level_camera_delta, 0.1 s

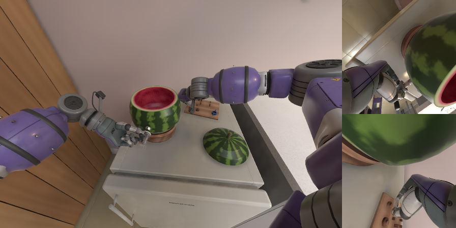R 97 398 542, 41 81 43, -77 5 64, 15, tips 15 24 124, 16 64 126, 7 44 63, -10 43 56. L -96 337 271, 99 4 -16, 4 -100 -3, 7, tips 15 -32 124, 15 -64 125, 6 -45 63, -10 -43 56. Base. Head -33 41. Camera 451, 0 66 76, 100 0 0

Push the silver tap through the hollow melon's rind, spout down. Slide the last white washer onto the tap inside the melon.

R486463484482498504485t502514497i502487496m500501499r500501500 L502500514500501501493t501488496i502512497r500500500 B500500500
